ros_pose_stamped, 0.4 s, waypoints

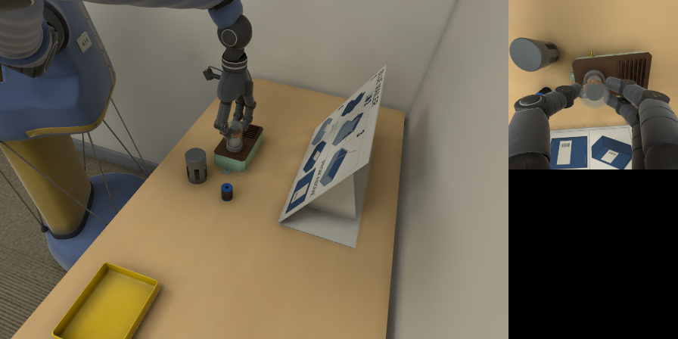R 583 -364 116, 0 0 -100, 59 81 0, 36, tips 0 -30 176, 15 29 178, -15 29 178. Base. Camera 524 -1115 686, 12 71 -69, 99 -12 5
pose: {position: {x: 0.5833, y: -0.3636, z: 0.1163}, orientation: {x: -0.311, y: -0.951, z: 0.002, w: 0.001}}
gripper: {position: 0.0361}
thumb: {thumb_x: 0.0000, thumb_y: -0.0297, thumb_z: 0.1758}
index: {index_x: 0.0152, index_y: 0.0286, index_z: 0.1776}
middle: {middle_x: -0.0152, middle_y: 0.0292, middle_z: 0.1776}
base: {forward: 0.0000, left: 0.0000, turn_left: 0.000}

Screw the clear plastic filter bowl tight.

pose: {position: {x: 0.5827, y: -0.3624, z: 0.1161}, orientation: {x: -0.639, y: -0.769, z: 0.001, w: 0.002}}
gripper: {position: 0.0214}
thumb: {thumb_x: 0.0000, thumb_y: -0.0136, thumb_z: 0.1707}
index: {index_x: 0.0152, index_y: 0.0173, index_z: 0.1745}
middle: {middle_x: -0.0152, middle_y: 0.0161, middle_z: 0.1738}
base: {forward: 0.0001, left: 0.0001, turn_left: 0.000}
